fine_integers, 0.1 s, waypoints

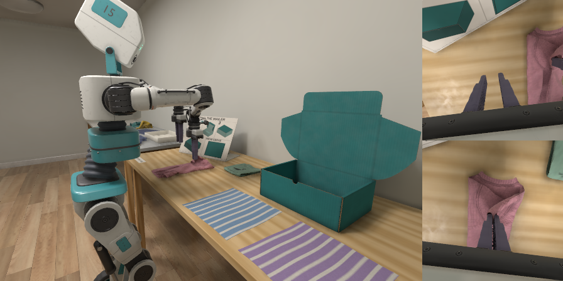R 464 18 64, 0 0 -100, -5 -100 0, 3. L 458 214 132, 0 0 -100, 3 -100 0, 28. Base. Camera -98 -1043 405, 52 83 -20, 84 -54 0
46366,1841,6414,31387,-720,52,328,45803,21396,13188,31410,403,45,2813,0,0,0

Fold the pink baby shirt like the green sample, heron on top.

46395,3007,5814,31032,-4677,5,0,45808,21419,13182,31407,404,44,2813,-21,-8,-6
